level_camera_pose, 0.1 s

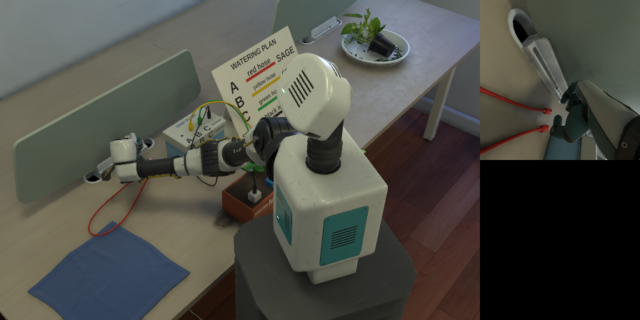R -340 1249 1378, 47 79 39, -64 0 77, 15, tips 17 26 106, 17 68 108, 6 43 74, -10 40 66, -21 39 60. Base. Camera 1296, 0 68 74, 100 0 0
R415812595547579539436500577015t500500500i500500500m500500500r500500500l500500500 B500500500

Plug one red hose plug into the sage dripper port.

R416814595546579540435500576015t500499500i499501500
